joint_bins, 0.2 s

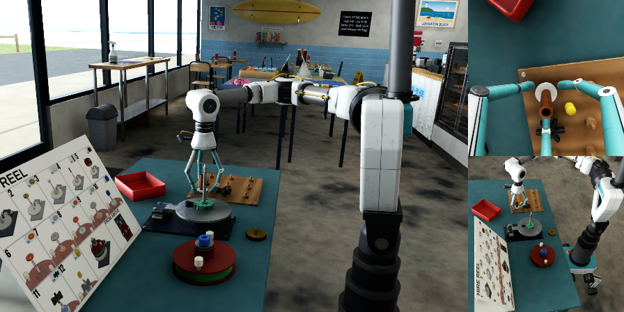R joints 96 44 -94 91 -91 85 -14, 571 -163 25, 0 0 -100, -47 -89 0, 45, tips 0 -29 199, 25 14 199, -25 15 200. Torso joints 266. Base. Camera 105 1030 540, 28 -92 -29, -95 -30 5

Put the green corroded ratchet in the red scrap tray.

130 128 129 128 130 130 128 66 128 128 128 128 128 128 127 128 128 128 128 128 128
